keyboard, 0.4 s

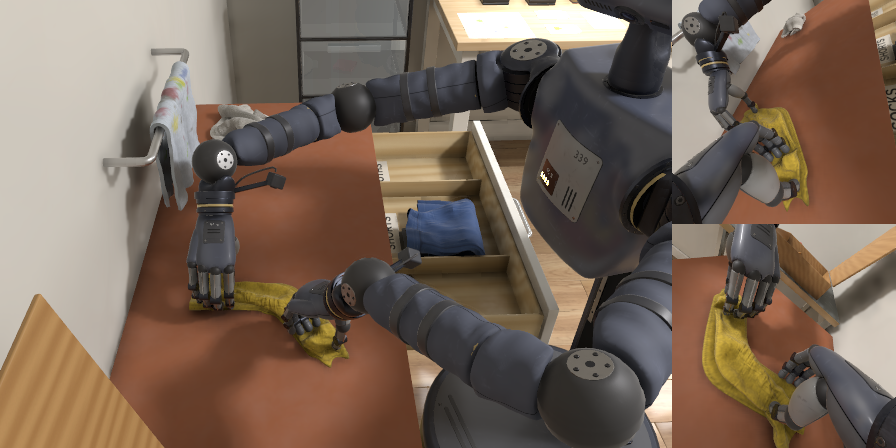R -181 779 770, 0 100 -3, 3 -3 -100, 36, tips 15 21 124, 21 72 125, 4 72 125, -12 73 121, -28 75 109. L -16 779 682, -1 100 1, 67 2 -74, 41, tips 15 -19 124, 21 -74 126, 4 -75 125, -12 -75 121, -28 -77 109. Base. Camera 1550, 0 63 77, 100 0 0

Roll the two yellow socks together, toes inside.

R> x1 L> d1 s2
